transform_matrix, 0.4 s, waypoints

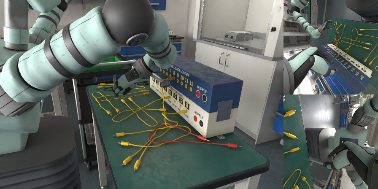R 374 -79 176, -14 63 -76, -97 -23 -2, 8, tips 13 25 105, 13 54 105, 6 37 63. L 469 219 433, 55 27 -79, 0 95 33, 8, tips 12 -25 104, 13 -54 105, 6 -37 63. Base. Camera 218 -733 458, 31 87 -39, 94 -34 -1
right matrix: 0.186 -0.973 -0.137 0.374 -0.741 -0.231 0.631 -0.079 -0.645 -0.015 -0.764 0.176; gripper: 0.008; thumb: 0.013 0.025 0.105; index: 0.013 0.054 0.105; middle: 0.006 0.037 0.063
left matrix: -0.837 -0.004 0.548 0.469 0.175 0.945 0.275 0.219 -0.519 0.326 -0.790 0.433; gripper: 0.008; thumb: 0.012 -0.025 0.104; index: 0.013 -0.054 0.105; middle: 0.006 -0.037 0.063
base: 0.000 0.000 0.000

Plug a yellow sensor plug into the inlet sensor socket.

right matrix: 0.478 -0.788 -0.389 0.375 -0.596 -0.616 0.515 -0.078 -0.645 -0.015 -0.764 0.135; index: 0.013 0.054 0.106; middle: 0.005 0.037 0.062
left matrix: -0.837 -0.004 0.547 0.469 0.175 0.946 0.273 0.219 -0.518 0.324 -0.791 0.432; thumb: 0.012 -0.024 0.105; middle: 0.005 -0.037 0.062
